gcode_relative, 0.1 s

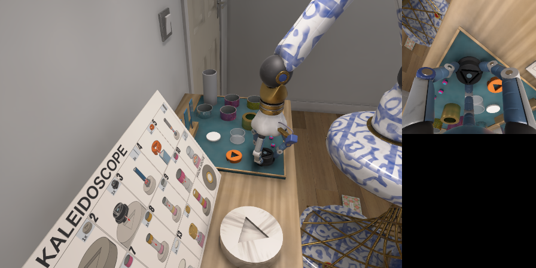R 351 262 859, 0 0 -100, 88 48 0, 43, tips 0 -29 146, 26 15 146, -26 15 146. Base. Camera 158 806 1364, 49 -63 -61, -81 -58 -5

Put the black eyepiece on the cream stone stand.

G91 G1 X0.0 Y0.0 Z0.0 A0.0 B0.0 C0.0 S27.9
